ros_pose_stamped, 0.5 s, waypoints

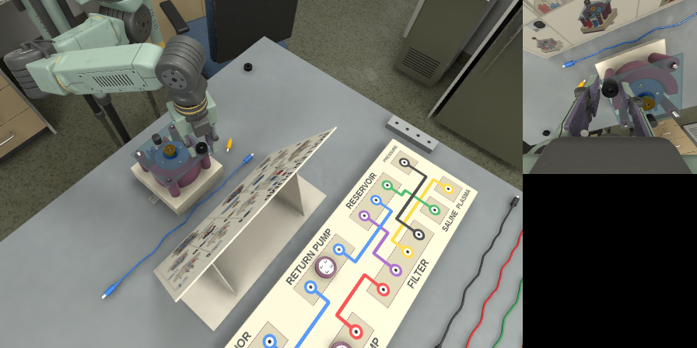R 704 -146 140, 0 0 -100, -31 -95 0, 34. Base. Camera 1075 -373 783, -30 37 -88, 74 67 3
pose: {position: {x: 0.7039, y: -0.1461, z: 0.1399}, orientation: {x: -0.988, y: 0.157, z: 0.000, w: 0.002}}
gripper: {position: 0.0345}
base: {forward: 0.0000, left: 0.0000, turn_left: 0.000}

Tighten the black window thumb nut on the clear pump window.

pose: {position: {x: 0.7036, y: -0.1466, z: 0.1400}, orientation: {x: -0.996, y: -0.088, z: -0.001, w: 0.002}}
base: {forward: 0.0002, left: 0.0002, turn_left: 0.000}
